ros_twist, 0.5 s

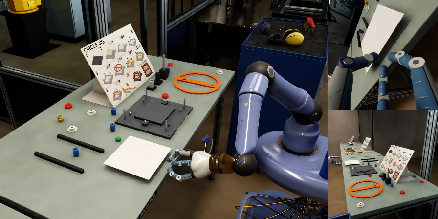R 442 474 33, 93 1 -37, -37 -1 -93, 22, tips 0 -19 146, 16 9 147, -16 10 146. Base. Camera 126 1196 747, 37 -76 -53, -90 -44 0

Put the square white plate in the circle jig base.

twist: {linear: {x: 0.022, y: -0.001, z: -0.009}, angular: {x: 0.00, y: 0.00, z: 0.00}}
gripper: {position: 0.022}
thumb: {thumb_x: 0.000, thumb_y: 0.000, thumb_z: 0.000}
index: {index_x: 0.000, index_y: 0.000, index_z: 0.000}
middle: {middle_x: 0.000, middle_y: 0.000, middle_z: 0.000}
cmd_vel: {linear: {x: 0.000, y: 0.000}, angular: {z: 0.000}}
